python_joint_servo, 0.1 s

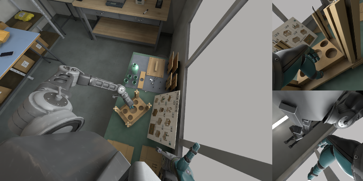R joints -37 16 -17 137 4 75 -5, 255 -161 636, 67 20 72, -68 -23 70, 96, tips 15 -12 123, 21 106 124, 4 106 125, -13 107 122. L joints 18 57 -71 92 102 -35 -93, 285 220 60, 0 -6 -100, 7 100 -6, 41, tips 15 -19 124, 24 -75 125, 6 -75 125, -10 -41 64. Torso joints 605. Base. Head 45 69. Camera 200 39 943, 26 26 -93, 71 -71 0
right.servo_j([-0.641, 0.272, -0.292, 2.390, 0.063, 1.316, -0.089])
right.gripper.move(0.096)
right.move_thumb(0.015, -0.012, 0.123)
right.move_index(0.021, 0.106, 0.124)
right.move_middle(0.004, 0.106, 0.125)
right.move_ring(-0.013, 0.107, 0.122)
left.servo_j([0.308, 0.991, -1.242, 1.611, 1.780, -0.612, -1.617])
left.gripper.move(0.041)
left.move_thumb(0.015, -0.019, 0.124)
left.move_index(0.024, -0.075, 0.125)
left.move_middle(0.006, -0.075, 0.125)
left.move_ring(-0.010, -0.041, 0.064)
torso.move(0.605)
base.move(0.000, 0.000, 0.000)
head.move(0.784, 1.200)

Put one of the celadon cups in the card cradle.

right.servo_j([-0.641, 0.272, -0.292, 2.389, 0.063, 1.317, -0.089])
left.servo_j([0.332, 1.055, -1.248, 1.708, 1.749, -0.611, -1.540])
left.gripper.move(0.055)
left.move_thumb(0.015, -0.011, 0.124)
left.move_index(0.024, -0.083, 0.125)
left.move_middle(0.006, -0.083, 0.125)
left.move_ring(-0.010, -0.041, 0.066)
head.move(0.782, 1.200)
